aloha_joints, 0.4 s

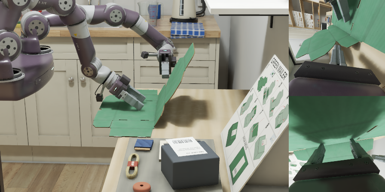R joints -42 20 68 74 55 -41 -18, 487 33 821, 80 0 -60, 0 100 0, 80. L joints 22 79 0 52 -117 -92 134, 576 186 886, 4 -94 -33, 1 33 -95, 0. Torso joints 659. Base. Camera 624 -1667 1380, -7 95 -30, 100 7 -1
[0.389, 1.371, 0.006, 0.901, -2.044, -1.601, 2.340, 0.00, -0.732, 0.354, 1.184, 1.288, 0.955, -0.720, -0.321, 0.85, 0.659, 0.000, 0.000, 0.000]

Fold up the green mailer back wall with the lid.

[0.463, 0.884, 0.228, 1.472, -2.142, -1.253, 2.026, 0.00, -0.680, 0.280, 1.210, 1.248, 0.694, -0.616, -0.237, 0.49, 0.658, 0.000, 0.000, 0.000]
